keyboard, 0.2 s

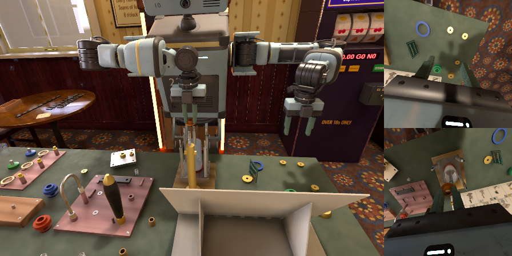R -21 317 658, 0 100 0, 99 0 -14, 19. L 366 384 657, 0 100 0, 99 0 -13, 64. Base. Camera 1346, -2 47 88, 100 5 0

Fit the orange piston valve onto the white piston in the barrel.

R> d9 f1 w2 q1 x19
